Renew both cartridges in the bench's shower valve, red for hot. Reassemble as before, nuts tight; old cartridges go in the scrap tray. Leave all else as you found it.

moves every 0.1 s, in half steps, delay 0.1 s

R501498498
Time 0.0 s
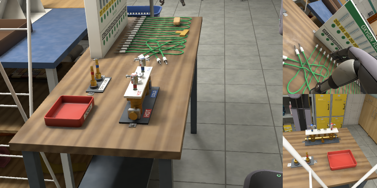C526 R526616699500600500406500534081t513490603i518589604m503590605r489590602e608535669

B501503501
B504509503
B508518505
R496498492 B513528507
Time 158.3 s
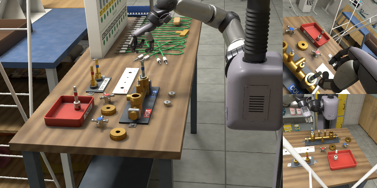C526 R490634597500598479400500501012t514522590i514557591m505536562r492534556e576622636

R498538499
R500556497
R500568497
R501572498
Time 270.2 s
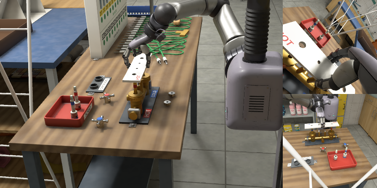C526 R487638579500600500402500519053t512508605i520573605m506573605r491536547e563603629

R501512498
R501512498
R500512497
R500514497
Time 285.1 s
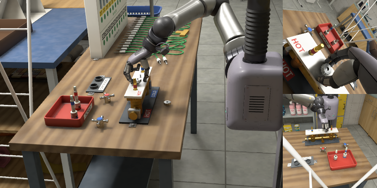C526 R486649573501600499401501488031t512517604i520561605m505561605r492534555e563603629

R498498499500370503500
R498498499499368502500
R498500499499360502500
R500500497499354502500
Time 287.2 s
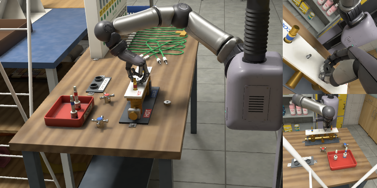C526 R486649573500600500595500469020t513524604i520556605m505556605r492534553e528605610

R503498500500644500500r500500498
R501498498500648500500t502510497i499495499m500494498r500500498
R501498498500650500500t502512497i499494499r500500498
R501498498500652500500t503513496i499493498m500493497r500500498
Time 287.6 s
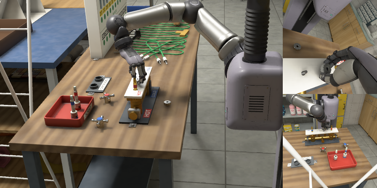C526 R486649573500600501545501411019t512524604i520556605m505556605r492534551e541604620

R501500498499650502500r500501498
R500500497499648502500r500501498
R501498496499644502500
R501498496499632502500e572430468
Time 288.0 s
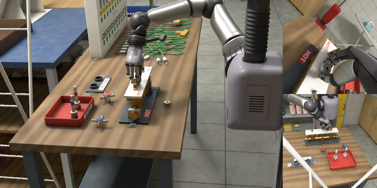C526 R486649573501600501459501409019t513524604i521556605m506556605r492535548e559602627

R500498497499618502500m499494498r500501499e550434462
R500498497499606502500e525454469
R500498497499608502500e503460468
R498498499500612500500e487452456
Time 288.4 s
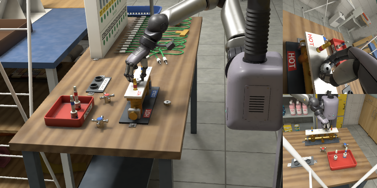C526 R486649573500600501409501459019t512524604i521555605m505556604r492536547e569592622

R498498499500622500500e462454450
R498498499500634500500t502509498i498495499m500496499e432468451
R498498499500644503500e403482453
R498498499500648503500t502511497i499494499m500495499e397476431
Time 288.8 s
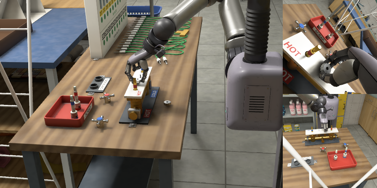C526 R486649573501600500404501527019t513524604i520556605m505555605r492536547e564585615

R498498499500650503500t501513496i499493498
R498498499502650501500t501514496m500495498e417468393
R500498500502652501500
R500500500502652501500
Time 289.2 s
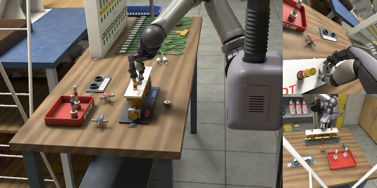C526 R486649573500600500459500591019t512523604i520554605m505555605r492536547e548580601

R500500500501650498500e443496405
R503500500501650498500e456492390
R501498498500632500500t502509498i499497499m500497499e472490389
R501496498502586501500t500502500i500499500m500499500e488490415
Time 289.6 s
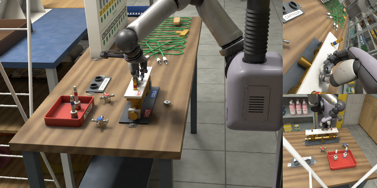C526 R486649573501600500545500589019t512523604i520554605m505554604r492536547e537578584

R500496500500522503500t500499500i500501500m500501500e507488443
R500498500499448502500t500497500i500502500m500502500
R502498501499394502500t500496500i500504500m500504500e552470510
R501498498500362500500t500496500i500504500m500504500e567468541
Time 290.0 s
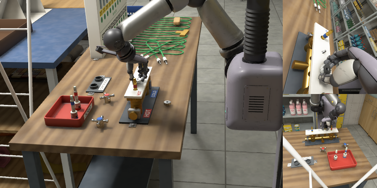C526 R486649573500600500567500574022t512521605i520556605m505556605r492536547e537576572

R500498500500352500500m500503500r500499501
R501498498500350500500i500502500m500502500r500499504e571490600
R502500497500350500500r500498505e555528660
R501500496498350499500t501500500r500498505e538578707
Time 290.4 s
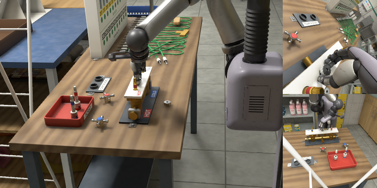C526 R486649573500600500490500600030t512518605i520560605m505560605r492535548e548571581

R498500499499352502500r500499505e536618713
R497498500499354502500e548632683
R499496502498354503500
R500496500499354502500
